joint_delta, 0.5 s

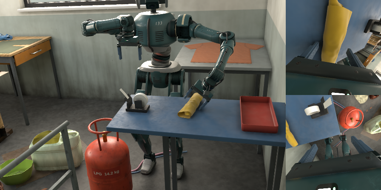R joints 101 20 -82 98 -78 100 -101, 415 -31 267, 0 0 -100, 0 -100 0, 110. L joints 80 61 -103 71 130 -71 -11, 478 345 45, -7 -57 -82, -10 -81 58, 90. Torso joints 422. Base. Camera 1978 623 769, -86 -33 -40, -33 94 -7

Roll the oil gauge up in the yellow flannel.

R500500500499500500499500 L482490501497499518497456 B500500500
